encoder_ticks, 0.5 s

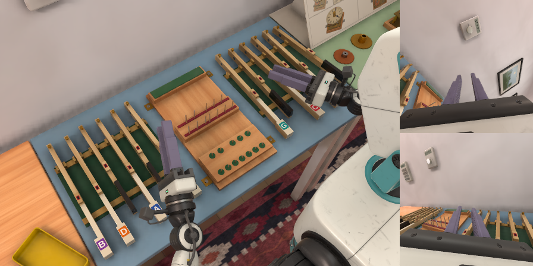R joints 4 69 -33 133 -39 -29 -66, 509 -203 1009, 92 39 -4, 36 -88 -30, 30. L joints -11 59 -7 135 -59 -16 3, 496 210 1116, 87 -43 25, -35 -17 92, 29. Torso joints 354. Base. Camera 72 448 1870, 41 -33 -85, -63 -78 0
2088,2837,1672,3565,1602,1720,1293,30,1918,2722,1972,3587,1382,1870,2079,29,354,0,0,2048

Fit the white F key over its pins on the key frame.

2232,2795,1549,3609,1822,1544,1072,30,2195,2887,1655,3643,1747,1656,1705,29,354,0,0,2048
